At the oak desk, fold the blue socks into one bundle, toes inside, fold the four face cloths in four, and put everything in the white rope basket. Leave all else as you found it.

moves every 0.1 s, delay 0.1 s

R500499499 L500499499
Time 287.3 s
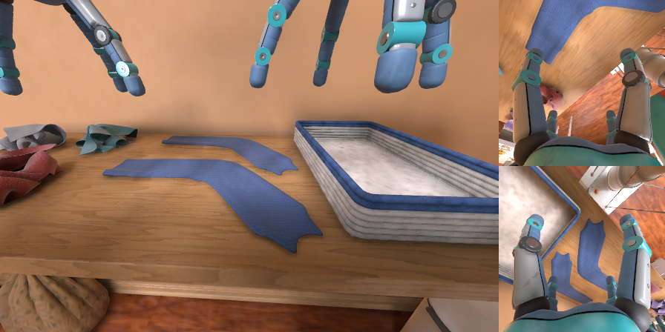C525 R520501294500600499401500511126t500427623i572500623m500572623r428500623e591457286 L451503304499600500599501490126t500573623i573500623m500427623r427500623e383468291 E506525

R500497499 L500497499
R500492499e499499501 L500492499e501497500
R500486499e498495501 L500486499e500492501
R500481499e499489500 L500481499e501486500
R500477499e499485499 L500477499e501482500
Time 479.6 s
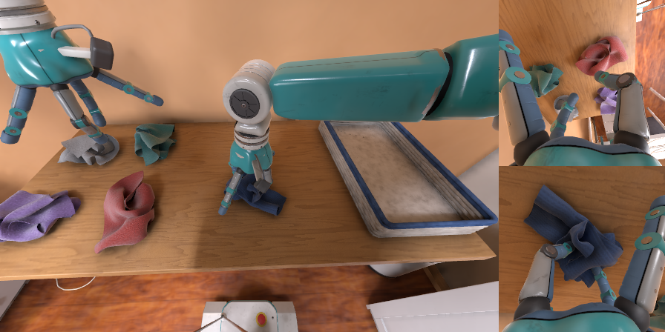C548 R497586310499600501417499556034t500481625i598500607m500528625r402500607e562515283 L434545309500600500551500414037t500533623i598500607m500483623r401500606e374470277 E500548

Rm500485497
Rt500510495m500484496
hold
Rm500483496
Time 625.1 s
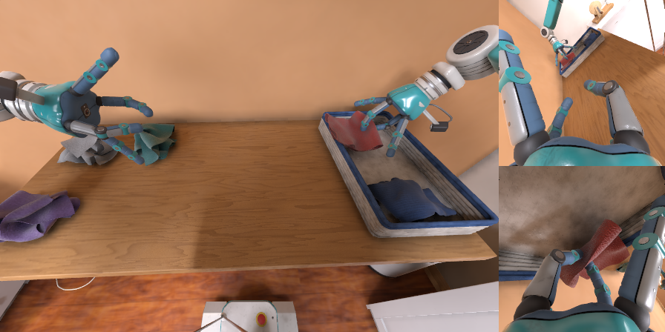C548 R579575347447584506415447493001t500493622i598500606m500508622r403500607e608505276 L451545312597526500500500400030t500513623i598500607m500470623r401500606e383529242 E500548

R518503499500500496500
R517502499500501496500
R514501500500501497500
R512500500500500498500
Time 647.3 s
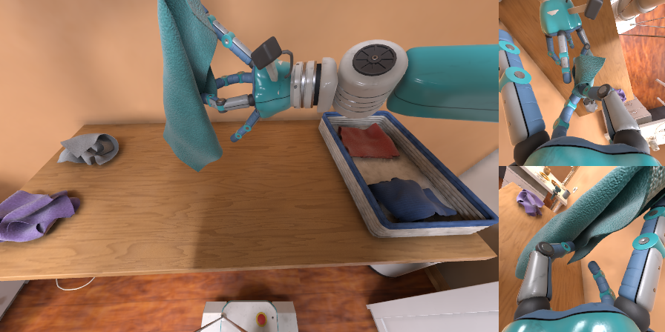C548 R484536320405517526526499597033t500477623i598500606m500523623r403500607e599512276 L479500315500600500534500406000t500503621i598500607m500490623r401500606e411460297 E500548

hold
hold
hold
hold
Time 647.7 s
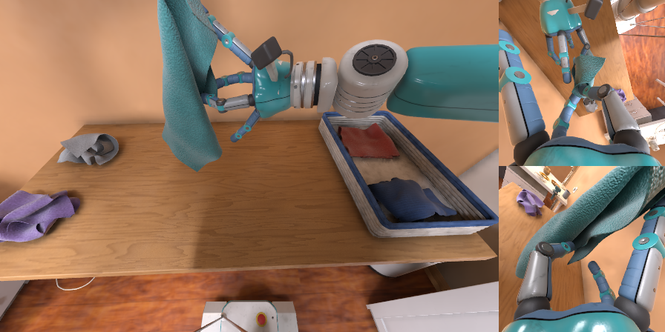C548 R484536320405517526526499597033t500477623i598500606m500523623r403500607e599512276 L479500315500600500534500406000t500503621i598500607m500490623r401500606e411460297 E500548

hold
hold
hold
hold
hold
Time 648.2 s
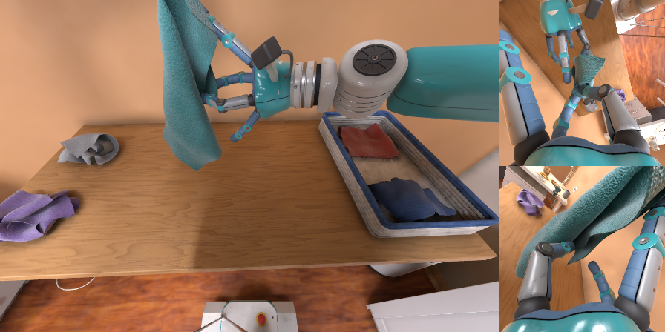C548 R484536320405517526526499597033t500477623i598500606m500523623r403500607e599512276 L479500315500600500534500406000t500503621i598500607m500490623r401500606e411460297 E500548

hold
hold
hold
Rt500509500m500492500
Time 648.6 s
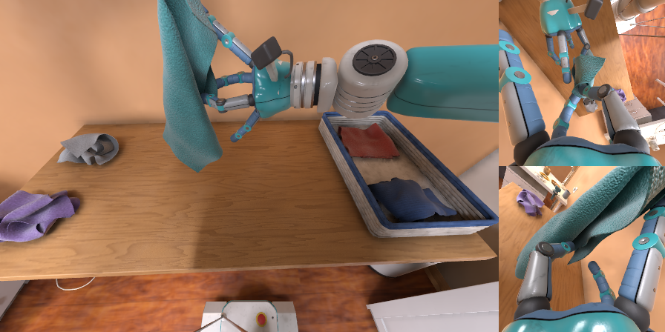C548 R484536320405517526526499597033t500477623i598500606m500523623r403500607e599512276 L479500315500600500534500406000t500503621i598500607m500490623r401500606e411460297 E500548

Rt500520497m500487498
Rt500521496m500487497
Rt500518494m500485495
Rm500486495
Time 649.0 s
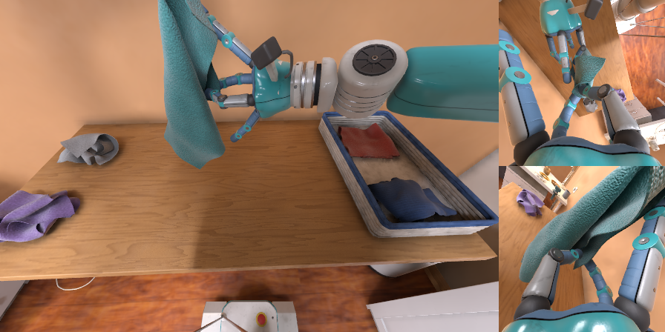C548 R484536320405517526526499597004t500495621i598500606m500512622r403500607e599512276 L479500315500600500534500406000t500503621i598500607m500490623r401500606e411460297 E500548

Rm500487495
hold
hold
hold
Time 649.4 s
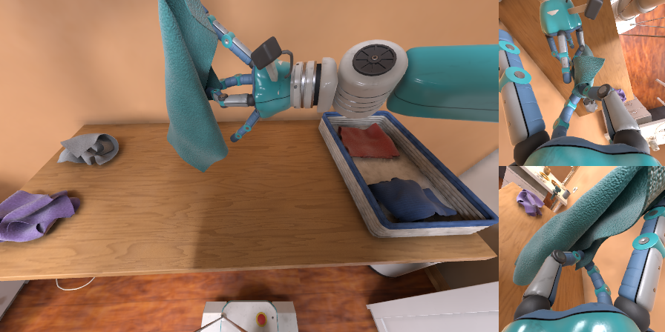C548 R484536320405517526526499597000t500496621i598500606m500509622r403500607e599512276 L479500315500600500534500406000t500503621i598500607m500490623r401500606e411460297 E500548

hold
hold
hold
hold
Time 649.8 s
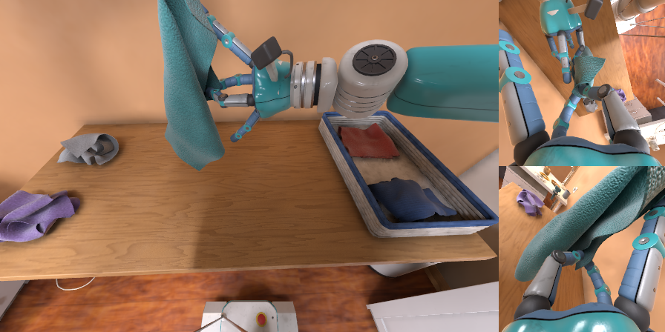C548 R484536320405517526526499597000t500496621i598500606m500509622r403500607e599512276 L479500315500600500534500406000t500503621i598500607m500490623r401500606e411460297 E500548

hold
hold
hold
hold
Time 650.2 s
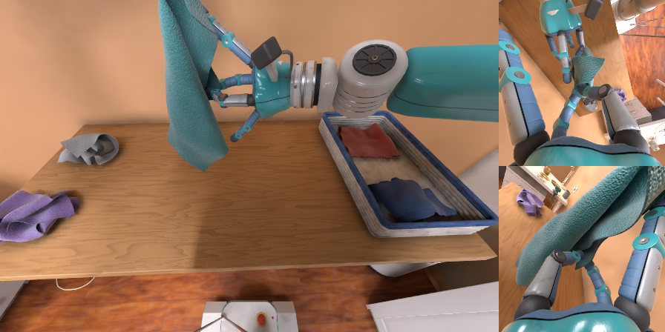C548 R484536320405517526526499597000t500496621i598500606m500509622r403500607e599512276 L479500315500600500534500406000t500503621i598500607m500490623r401500606e411460297 E500548

hold
hold
hold
hold
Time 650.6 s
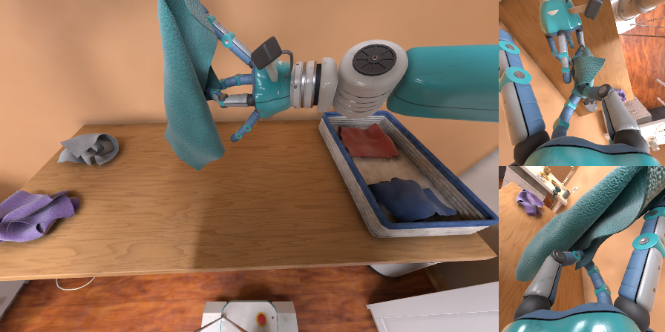C548 R484536320405517526526499597000t500496621i598500606m500509622r403500607e599512276 L479500315500600500534500406000t500503621i598500607m500490623r401500606e411460297 E500548

hold
hold
hold
hold
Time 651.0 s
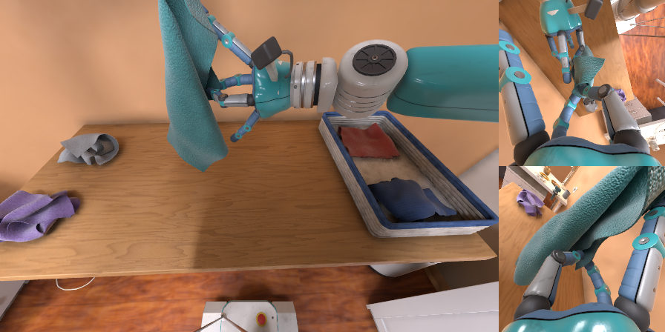C548 R484536320405517526526499597000t500496621i598500606m500509622r403500607e599512276 L479500315500600500534500406000t500503621i598500607m500490623r401500606e411460297 E500548

R504495499499499498500 L498499497500502498500
R508492499499498496500 L496499495500503496500
R513487500499497494500 L494498493501504495500
R516484499498496492500 L493498492501506493500
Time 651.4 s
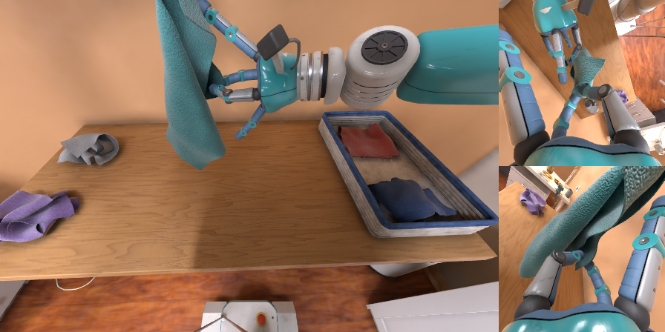C548 R486534320405521523524500597000t500496621i598500606m500509622r403500607e601508279 L478500314504600500532499405000t500503621i598500607m500490623r401500606e408461296 E500548

R519480500498496489500 L493497491501507491500
R519477499498495488500 L492497491500507491500
R518475499498495487500e505437513 L493497492500507491500
R517475499498495486500 L495497492501506492500
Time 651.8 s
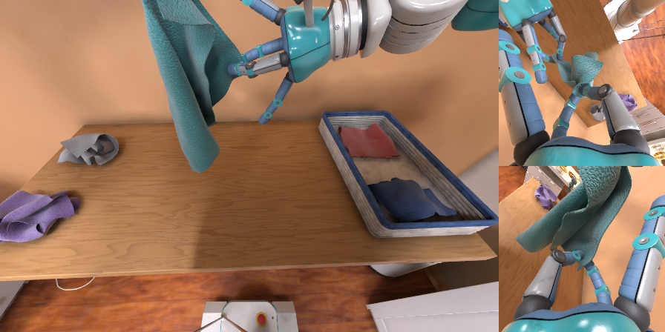C548 R496524320409539516516499599000t500495621i598500606m500509622r403500607e607478287 L475500310518598500520496402000t500503621i598500607m500490623r401500606e398465292 E500548

R517472499498495485500 L495496493502505492500
R515472499498495485500 L495496494501505492500
R512474499498495486500 L496496495501505493500
R510477499499496488500 L497496496501504495500
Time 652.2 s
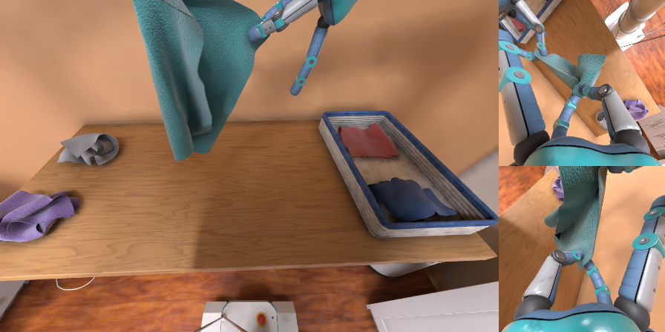C548 R502515320418557509510499600000t500495621i598500606m500509622r403500607e607459288 L473499308528596500513496401000t500503621i598500607m500490623r401500606e392467290 E500548

R508481500499497491500 L498496497501503496500
R505486499499497493500 L499497498501502497500
R502491499
L499498499500500499500
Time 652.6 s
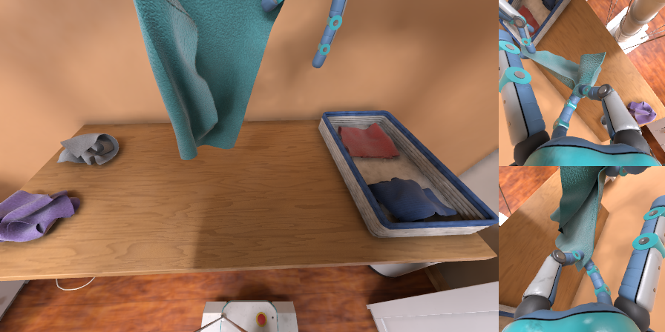C548 R505508320426567504505500600000t500495621i598500606m500509622r403500607e605448287 L473498307534594500508497400000t500503621i598500607m500490623r401500606e389469288 E500548

hold
hold
R500499499
hold
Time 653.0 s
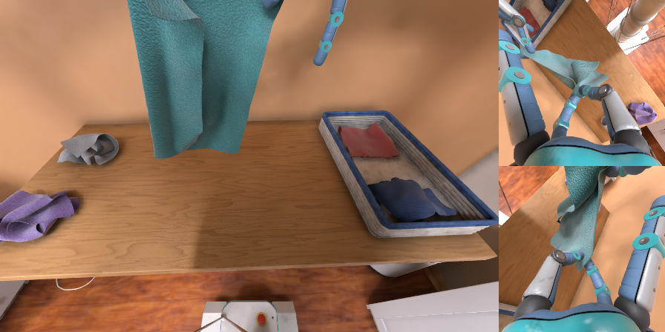C548 R505508320426567504505500600000t500495621i598500606m500509622r403500607e605448287 L473498307534594500508497400000t500503621i598500607m500490623r401500606e388469288 E500548

R500500499
hold
hold
hold
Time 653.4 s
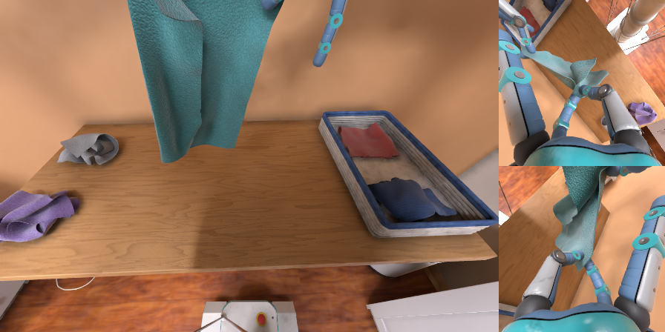C548 R505508320426567504505500600000t500495621i598500606m500509622r403500607e605448287 L473498307534594500509497400000t500503621i598500607m500490623r401500606e388469288 E500548

hold
hold
Lt500517502m500491500
hold
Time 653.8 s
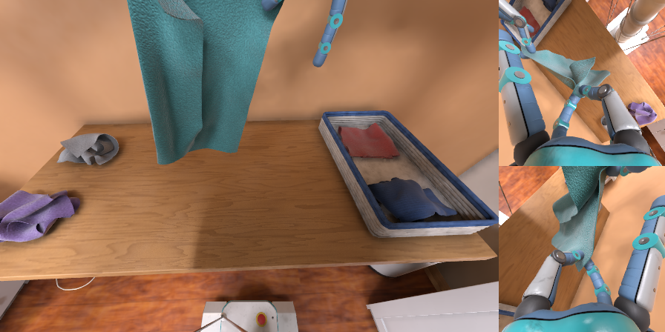C548 R505508320426567504505500600000t500495621i598500606m500509622r403500607e605448287 L473498307534594500509497400000t500503621i598500607m500490623r401500606e388469288 E500548

Lt500519502m500491500
Lt500514501m500489500
Lm500488501
hold
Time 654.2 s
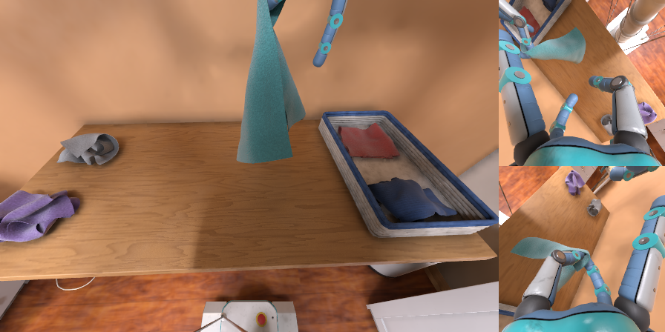C548 R505508320426567504505500600000t500495621i598500606m500509622r403500607e605448287 L473498307534594500509497400031t500525623i598500607m500480622r401500606e388469288 E500548

hold
Lm500497500
hold
hold
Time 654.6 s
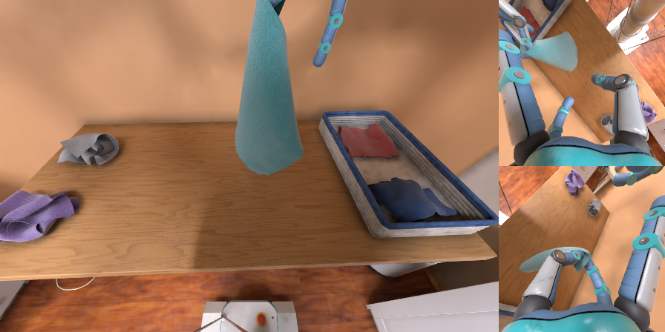C548 R505508320426567504505500600000t500495621i598500606m500509622r403500607e605448287 L473498307534594500509497400043t500528623i598500607m500472623r401500606e388469288 E500548

hold
hold
hold
hold
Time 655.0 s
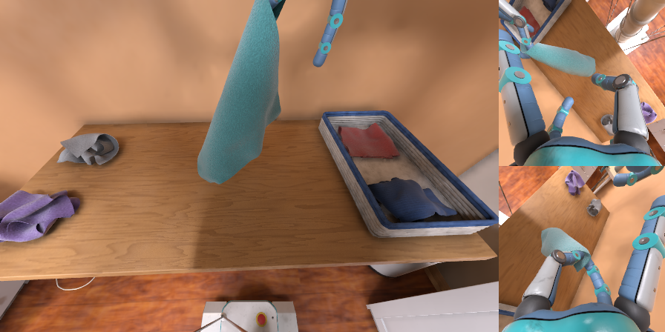C548 R505508320426567504505500600000t500495621i598500606m500509622r403500607e605448287 L473498307534594500509497400043t500528623i598500607m500472623r401500606e388469288 E500548

hold
R501496498500500498500 L496498499501501498500
R502494497500499495500 L491497499501502495500
R503492497500498493500e492482499 L486496499501502492500
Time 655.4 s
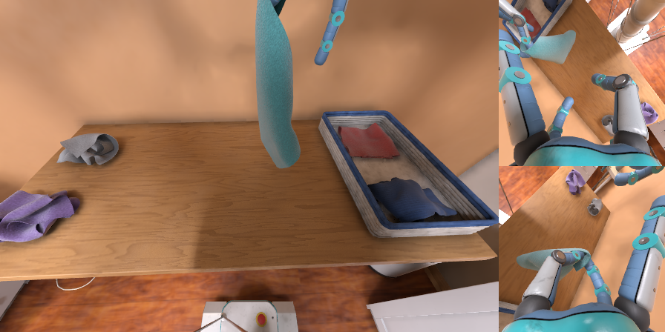C548 R506507320428569503504500600000t500495621i598500606m500509622r403500607e605445286 L471497307537593500507498400043t500528623i598500607m500472623r401500606e386470286 E500548

R503490496500498491500e491479498 L483497499501503490500
R504488496500498490500e489478498 L481497499502504489500
R505488496500498489500e488479498 L480498500502504487500
R504488495500498489500 L481500501502502486500
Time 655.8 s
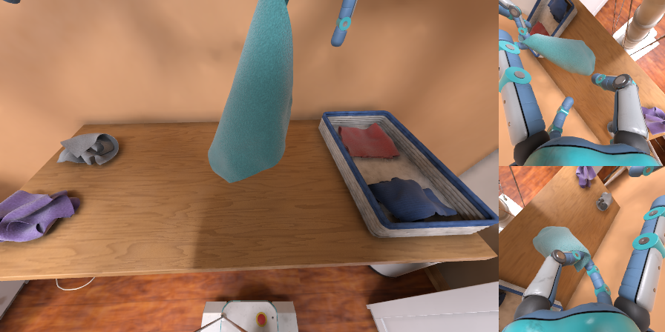C548 R507504319437578501502500600000t500495621i598500606m500509622r403500607e602438286 L464496307550586500502499400043t500528623i598500607m500472623r401500606e378473279 E500548

R503490495500499489500 L483503501501501486500
R502490495500500490500 L485508501500501485500
R502491495500500491500 L486513502500501485500
R502492496500500491500 L487518503500500485500
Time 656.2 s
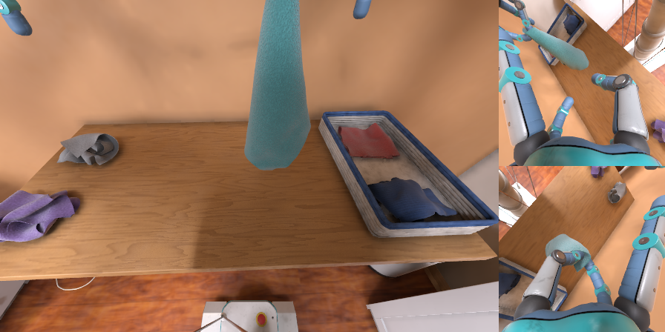C548 R509500317450586500500500600000t500495621i598500606m500509622r403500607e597430285 L458499308568573500500500400043t500528623i598500607m500472623r401500606e368481268 E500548

R502492496500500491500 L488522503500500486500
R501492496500500491500 L491524503500500486500
R501492496500500492500 L494524503500499485500
R501493495500500492500 L497525502500499486500
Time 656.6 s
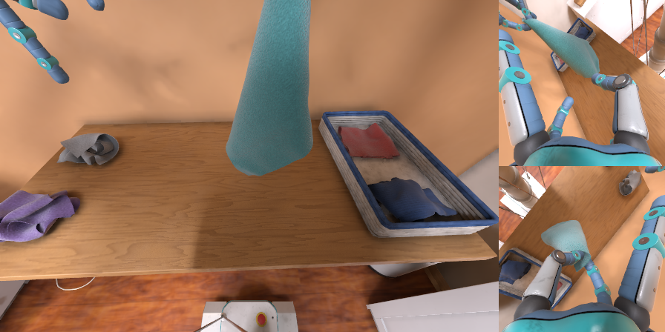C548 R510497315463593500500500600000t500495621i598500606m500509622r403500607e591423283 L453510310584554500500500400043t500528623i598500607m500472623r401500606e364496255 E500548

R501494495500500492500 L500525502501500487500
R502494495500500492500 L504526503501500488500
R502495495500500492500 L508527503500500489500
R501495496500500493500 L510527502500500490500
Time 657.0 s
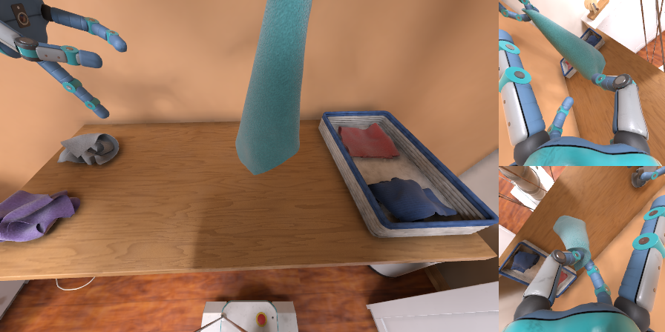C548 R511495314473596500500500600000t500495621i598500606m500509622r403500607e587420283 L454521311592539500500500400043t500528623i598500607m500472623r401500606e367506250 E500548

R500496496500500494500 L510524501500500491500
R500496496500500495500 L509518501500500493500
R500497497500500496500 L507513500500500495500
L504507500e504504500
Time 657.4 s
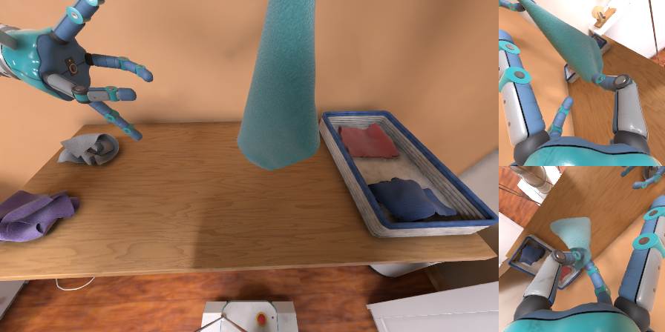C548 R511494313482598500500500600000t500495621i598500606m500509622r403500607e583418282 L458530312596527500500500400043t500528623i598500607m500472623r401500606e374517248 E500548

hold
hold
hold
hold
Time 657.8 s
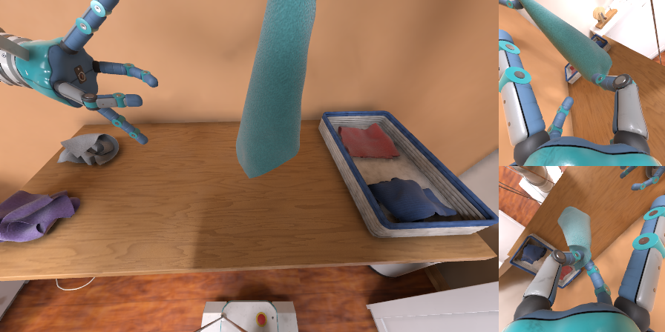C548 R511494312483598500500500600000t500495621i598500606m500509622r403500607e582417282 L459532312597526500500500400043t500528623i598500607m500472623r401500606e375519248 E500548

hold
hold
hold
hold
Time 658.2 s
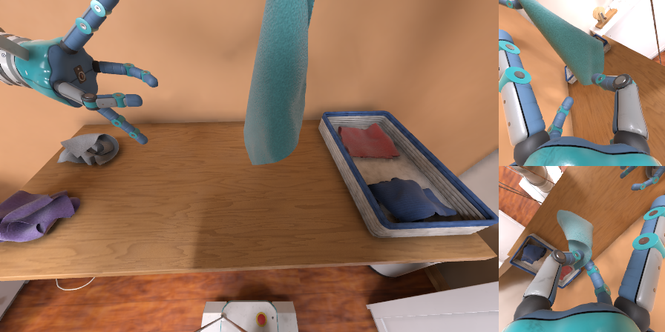C548 R511494312483598500500500600000t500495621i598500606m500509622r403500607e582417282 L459532312596526500500500400043t500528623i598500607m500472623r401500606e375518248 E500548

hold
hold
hold
hold
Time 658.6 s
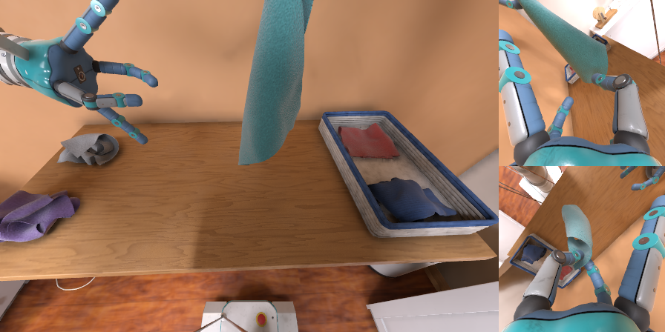C548 R511494312483598500500500600000t500495621i598500606m500509622r403500607e582417282 L459532312596526500500500400043t500528623i598500607m500472623r401500606e375518248 E500548

hold
hold
hold
hold
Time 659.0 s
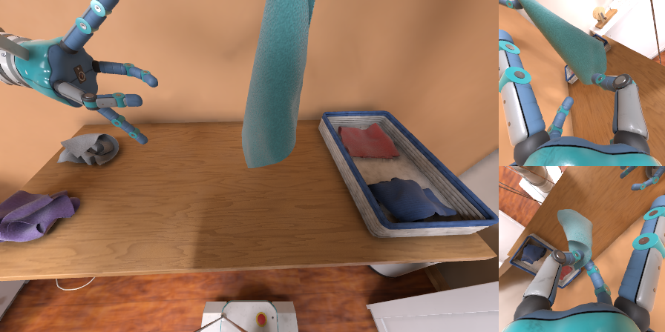C548 R511494312483598500500500600000t500495621i598500606m500509622r403500607e582417282 L459532312596526500500500400043t500528623i598500607m500472623r401500606e375518248 E500548

hold
hold
hold
hold
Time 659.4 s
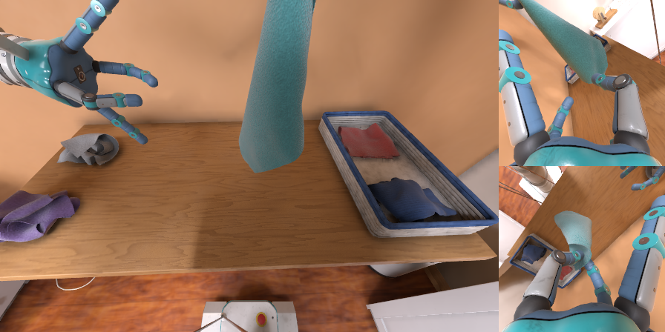C548 R511494312483598500500500600000t500495621i598500606m500509622r403500607e582417282 L459532312596526500500500400043t500528623i598500607m500472623r401500606e375518248 E500548

hold
hold
hold
hold
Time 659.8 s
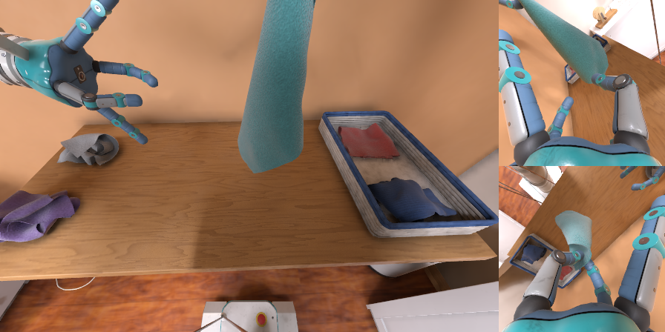C548 R511494312483598500500500600000t500495621i598500606m500509622r403500607e582417282 L459532312596526500500500400043t500528623i598500607m500472623r401500606e375518248 E500548

hold
hold
hold
hold
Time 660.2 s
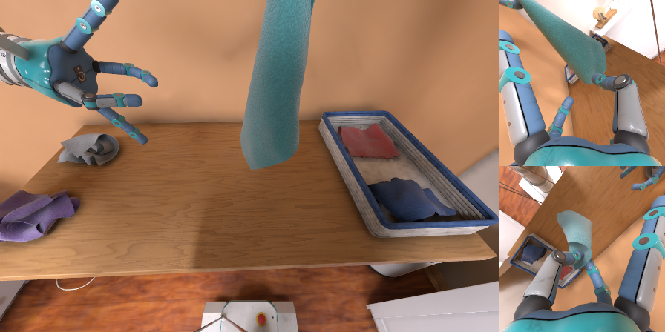C548 R511494312483598500500500600000t500495621i598500606m500509622r403500607e582417282 L459532312596526500500500400043t500528623i598500607m500472623r401500606e375518248 E500548

hold
hold
hold
hold
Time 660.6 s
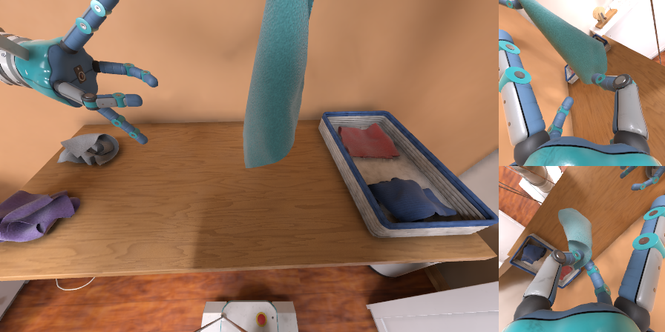C548 R511494312483598500500500600000t500495621i598500606m500509622r403500607e582417282 L459532312596526500500500400043t500528623i598500607m500472623r401500606e375518248 E500548

R500498499501497500500
R500498499501494500500
R500498498501491499500e499500500 L501499499500499500500
R500498498502488499500
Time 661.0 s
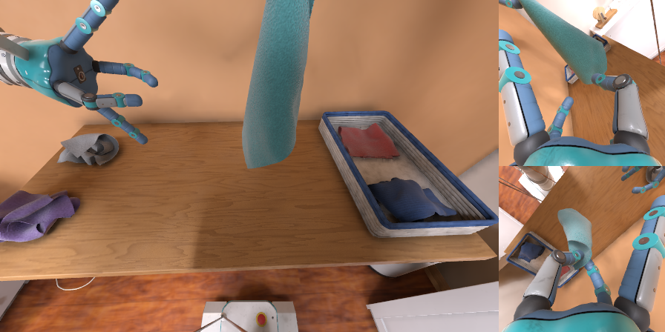C548 R511494312483598500494499600000t500495621i598500606m500509622r403500607e582418282 L459532312596526500500500400043t500528623i598500607m500472623r401500606e375518248 E500548

R499498497503486499500 L501499499500499500500
R499498497502485499500 L501499499
R499498498502484499500 L502499499500499500500
R499498498503483499500 L502500499
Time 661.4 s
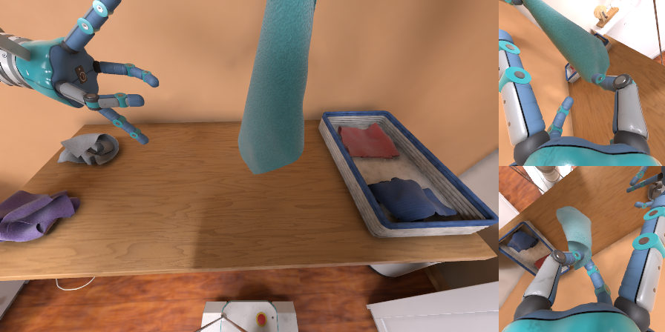C548 R511494312484599499473496596000t500495621i598500606m500509622r403500607e582418283 L460532312596526501501500400043t500528623i598500607m500472623r401500606e375519248 E500548

R499498498503483498500 L502500499500499500500
R499498497502483498500e498501501
R499498497502484499500 L501499499500499500500
R499498498502484499500 L502499499
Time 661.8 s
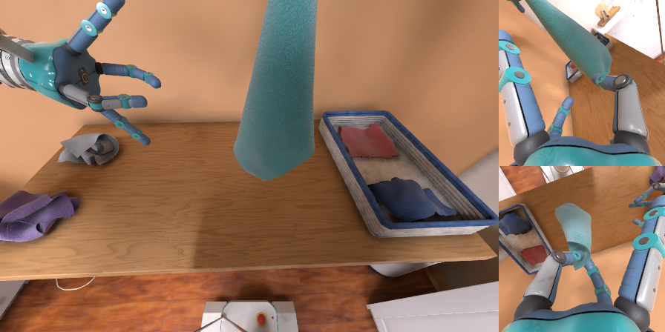C548 R510493311487599499449494586000t500495621i598500606m500509622r403500607e582420284 L460532312596526503503500400043t500528623i598500607m500472623r401500606e375519247 E500548

R500498498502484499500 L502499499500499500500
R500498498503484499500 L502500499
R499498497503483499500 L501500499500499500500
R499498497502483498500 L502500499
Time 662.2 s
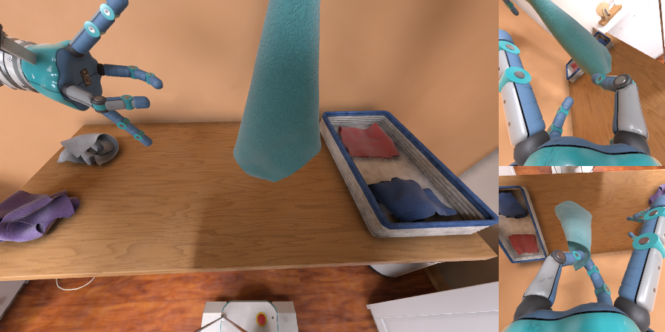C548 R510493311488599500429491570000t500495621i598500606m500509622r403500607e582421285 L461532312596526504504500400043t500528623i598500607m500472623r401500606e375519247 E500548

R499498497502484498500e498500501 L502499499500499500500
R499498498502484499500 L502499500
R499498497502483499500 L501500499501499500500
R499499497502483499500 L502500499
